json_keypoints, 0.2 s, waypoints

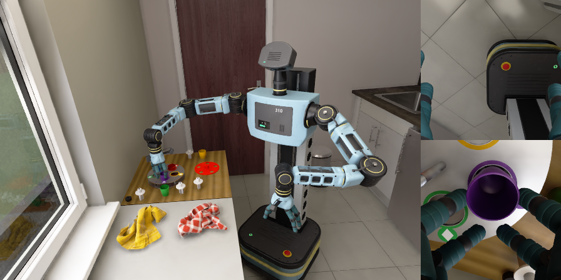R 507 -424 780, -1 0 -100, 38 93 0, 38, tips 19 -25 131, 19 29 131, -19 13 128, -19 -13 128. L 390 197 718, 0 0 -100, 0 -100 0, 112, tips 19 66 131, 19 -66 131, -19 -66 131, -19 66 131. Base. Camera 1186 568 1493, -67 -61 -42, -65 76 -8
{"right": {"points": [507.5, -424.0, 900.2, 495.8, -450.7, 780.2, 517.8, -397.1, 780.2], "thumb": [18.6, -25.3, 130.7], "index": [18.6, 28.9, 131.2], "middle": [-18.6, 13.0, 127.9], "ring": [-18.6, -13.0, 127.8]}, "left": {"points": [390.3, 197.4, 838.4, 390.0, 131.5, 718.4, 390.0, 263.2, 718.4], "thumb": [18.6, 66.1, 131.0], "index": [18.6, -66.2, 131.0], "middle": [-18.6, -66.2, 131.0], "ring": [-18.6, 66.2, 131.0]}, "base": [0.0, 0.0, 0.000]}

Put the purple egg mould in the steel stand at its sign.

{"right": {"points": [506.9, -423.9, 888.3, 498.3, -443.9, 768.3, 514.7, -403.8, 768.3], "thumb": [18.6, -16.7, 128.9], "index": [18.6, 14.9, 128.1], "middle": [-18.6, 12.8, 127.5], "ring": [-18.6, -12.9, 127.5]}, "left": {"points": [390.1, 197.6, 838.4, 389.9, 131.7, 718.4, 389.9, 263.4, 718.3]}, "base": [-0.1, -0.2, 0.000]}
